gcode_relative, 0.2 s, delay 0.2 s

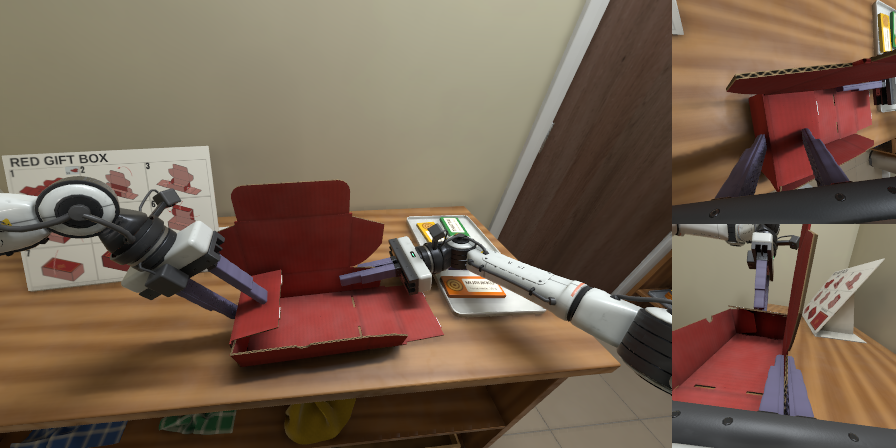R 528 -84 45, 0 99 -17, 100 0 0, 2. L 457 107 85, 10 -50 -86, -1 -87 50, 54. Base. Camera 157 -12 450, 81 -11 -57, -14 -99 0

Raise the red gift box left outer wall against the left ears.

T1 G91 G1 X0.0 Y0.0 Z0.0 A0.0 B0.0 C0.0 S0.3
T2 G91 G1 X-1.4 Y-2.1 Z-2.1 A3.7 B-2.6 C0.8 S54.0
